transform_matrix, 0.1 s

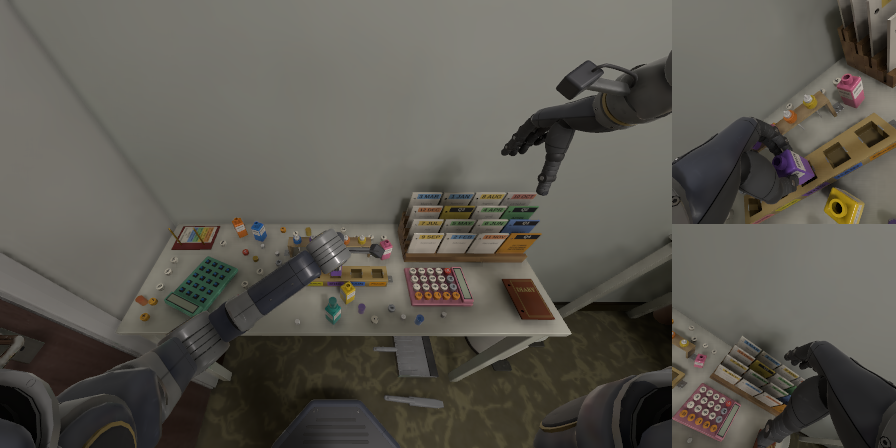R 484 -343 434, 0 0 -100, 100 0 0, 96, tips 15 -12 123, 21 106 124, 4 106 125, -13 107 122, -28 104 102. L 502 -2 103, 0 0 -100, -100 0 0, 26, tips 15 -26 124, 24 -67 125, 6 -67 125, -11 -43 56, -22 -42 51. Base. Head 0 48. Camera 113 -2 694, 67 0 -74, 0 -100 0
right matrix: 0.000 1.000 -0.002 0.484 1.000 0.000 0.004 -0.343 0.004 -0.002 -1.000 0.434; gripper: 0.096; thumb: 0.015 -0.012 0.123; index: 0.021 0.106 0.124; middle: 0.004 0.106 0.125; ring: -0.013 0.107 0.122; little: -0.028 0.104 0.102
left matrix: -0.003 -1.000 0.002 0.502 -1.000 0.003 0.004 -0.002 -0.004 -0.002 -1.000 0.103; gripper: 0.026; thumb: 0.015 -0.026 0.124; index: 0.024 -0.067 0.125; middle: 0.006 -0.067 0.125; ring: -0.011 -0.043 0.056; little: -0.022 -0.042 0.051
base: 0.000 0.000 0.000
head: 0.001 0.837

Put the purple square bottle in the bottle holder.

right matrix: 0.000 1.000 -0.002 0.484 1.000 0.000 0.002 -0.343 0.002 -0.002 -1.000 0.434
left matrix: -0.004 -1.000 0.002 0.502 -1.000 0.004 0.004 -0.002 -0.004 -0.002 -1.000 0.096; gripper: 0.011; thumb: 0.017 -0.046 0.118; index: 0.023 -0.057 0.122; middle: 0.006 -0.056 0.121; ring: -0.011 -0.044 0.055; little: -0.021 -0.041 0.052
head: -0.001 0.837
